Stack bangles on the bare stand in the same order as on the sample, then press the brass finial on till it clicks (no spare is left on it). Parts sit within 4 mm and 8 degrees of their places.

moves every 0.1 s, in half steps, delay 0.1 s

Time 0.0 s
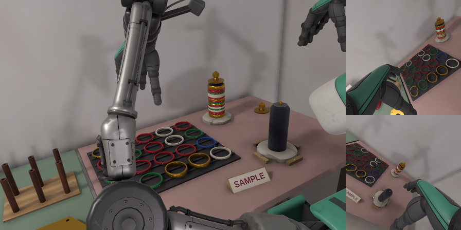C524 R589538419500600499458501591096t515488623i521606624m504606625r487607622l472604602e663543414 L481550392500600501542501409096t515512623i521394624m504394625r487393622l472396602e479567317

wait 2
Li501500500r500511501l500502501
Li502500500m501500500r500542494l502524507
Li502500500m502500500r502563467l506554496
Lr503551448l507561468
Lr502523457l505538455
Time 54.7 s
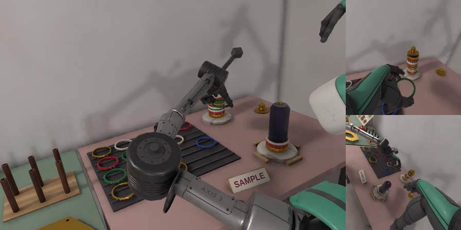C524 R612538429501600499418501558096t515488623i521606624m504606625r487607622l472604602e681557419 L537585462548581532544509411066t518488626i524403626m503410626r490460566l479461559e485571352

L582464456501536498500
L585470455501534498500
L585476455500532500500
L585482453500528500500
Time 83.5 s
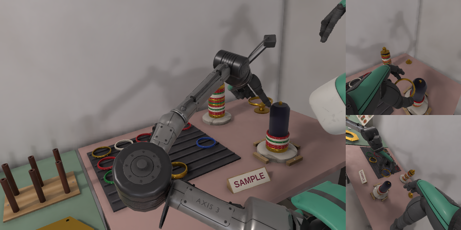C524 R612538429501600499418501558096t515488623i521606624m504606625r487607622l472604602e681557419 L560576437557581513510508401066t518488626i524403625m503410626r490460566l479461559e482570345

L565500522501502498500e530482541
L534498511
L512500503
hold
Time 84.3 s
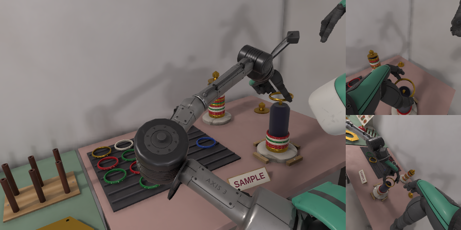C524 R612538429501600499418501558096t515488623i521606624m504606625r487607622l472604602e681558419 L574576442558580511507508401066t518488626i524403625m503410626r490460566l479461559e489567355

L500528500
L501542498
L499550498
L501566498e490520497
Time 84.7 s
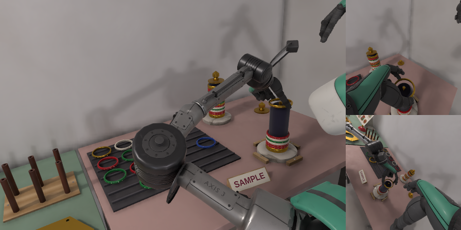C524 R612538429501600499418501558096t515488623i521606624m504606625r487607622l472604602e681558419 L574584442558581511507508401066t518488626i524403625m503410626r490460566l479461559e487570355

L501578498e486524496
L501580498e488528497
L501572498e490528499
L500554500e496516501
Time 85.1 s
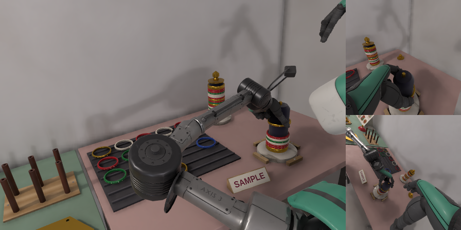C524 R612538429501600499418501558096t515488623i521606624m504606625r487607622l472604602e681557419 L574599442558581511507509401066t518488626i524403625m503410626r490460566l479461559e485574354

L500536500
L501516498
hold
hold
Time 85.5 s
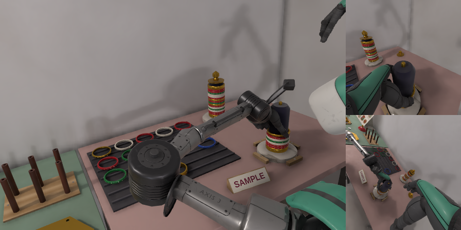C524 R612538429501600499418501558096t515488623i521606624m504606625r487607622l472604602e681557419 L574605441558581511507509401066t518488626i524403625m503410626r490460566l479461559e484577354

hold
Lt500497500m500503500
Lt500499500m500501500
L496490499t500501500i500499500m500499500
L494478500t500502500i500498500m500498500
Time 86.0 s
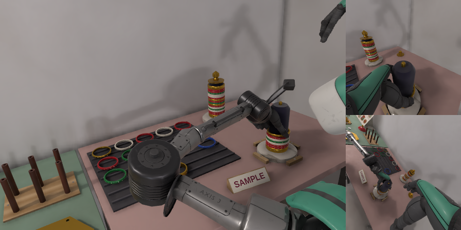C524 R612538429501600499418501558096t515488623i521606624m504606625r487607622l472604602e681557419 L574605441558581511507509401067t518488626i524403625m503410626r490460566l479461559e484577354

L492454500t500503500i500497500m500498500
L492432500t499507500i500497500m501494500
L494410500t498510500i500499500m502494500e513468499
L494400498t498510499i500502500m502496500e513462497
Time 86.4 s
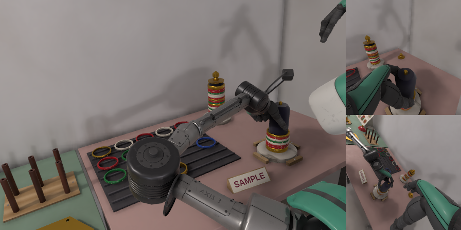C524 R612538429501600499418501558096t515488623i521606624m504606625r487607622l472604602e681557419 L572597442558581511507509401074t518492626i524399625m503407626r490460566l479461559e484575353

L468418489t498507499i500503500m502499500
L437450481500498500500t499504499i500503500
L410484473500492500500t499503499
L401512467500484500500e463524424
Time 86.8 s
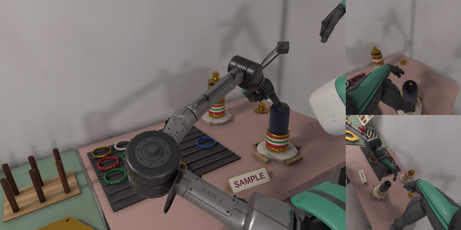C524 R612538429501600499418501558096t515488623i521606624m504606625r487607622l472604602e681558419 L563580439558581512508509401085t516502625i524403625m506403626r490460566l479461559e482572346

L399526466500478500500e466526418
L399530466499474502500e472528418
L401534467498472501500e478530420
L401536469498472501500e484530421
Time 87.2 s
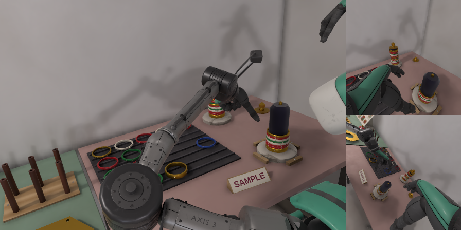C524 R612538429501600499418501558096t515488623i521606624m504606625r487607622l472604602e681558419 L541585432555581522525509404086t515504624i524403626m506403626r490460566l479461559e475578328

L403536469499470502500
L403538468499470502500
L403540468498468501500
L403540469498468501500
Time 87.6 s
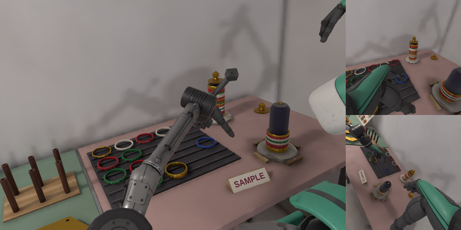C524 R612538429501600499418501558096t515488623i521606624m504606625r487607622l472604602e681557419 L520593426549581533546509411086t515504624i524403626m506403626r490460566l479461559e474585312

L405540470499470502500
L405540470499470502500
L405538470499470502500
L405540470499472502500
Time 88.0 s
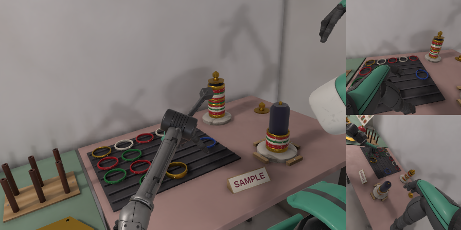C524 R612538429501600499418501558096t515488623i521606624m504606625r487607622l472604602e681557419 L501601420541581541562508422086t515504624i524403626m506403626r490460566l479461559e475590302

L405540470499476502500
L406540471499478502500
L418534476500484500500
L437526481498492499500
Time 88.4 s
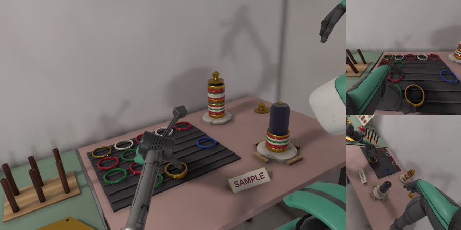C524 R612538429501600499418501558096t515488623i521606624m504606625r487607622l472604602e681557419 L480610414532582548575509435086t515504624i524403626m506403626r490460566l479461559e478594292

L466514489
L488504497499498502500
hold
hold
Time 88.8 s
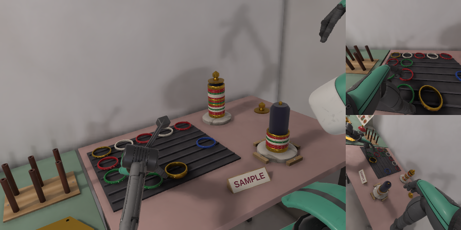C524 R612538429501600499418501558096t515488623i521606624m504606625r487607622l472604602e681557419 L471614412530582549578508438086t515504624i524403626m506403626r490460566l479461559e480595289

L501520498
L501540496e503510490
L501542496501500498500e503510490
L501530498e502506494
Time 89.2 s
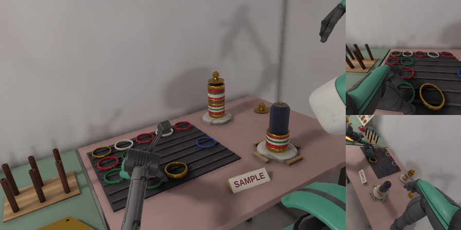C524 R612538429501600499418501558096t515488623i521606624m504606625r487607622l472604602e680558419 L472618411529582549578509438086t515504624i524403626m506403626r490460566l479461559e480596288

L500512500e501500498
Le500500500
hold
hold
